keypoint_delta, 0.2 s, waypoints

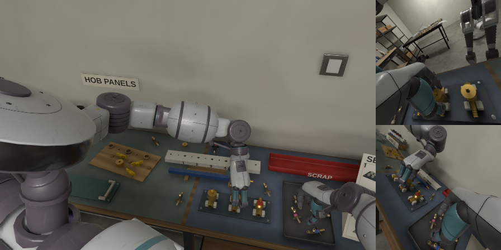R 371 855 656, -8 99 9, -19 -11 98, 28, tips 21 24 153, 22 91 155, 9 54 93. L 151 894 761, -1 100 3, -14 -3 99, 38, tips 22 -29 153, 33 -86 155, 8 -88 154. Base. Camera 954, -2 59 81, 100 3 0

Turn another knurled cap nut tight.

R500501499499499504501500495t500501500i500499500m500500500 L498499500476501491530499503t500500500i501498500m500500500 B500500500
